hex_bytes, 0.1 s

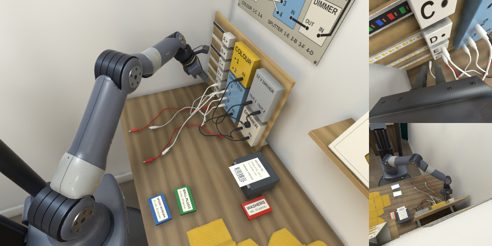R 111 589 774, 62 78 10, 17 -1 -99, 20. Base. Camera 719, 2 76 65, 100 -2 0

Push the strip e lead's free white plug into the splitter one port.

7817C28D47DC816831D0D800800800
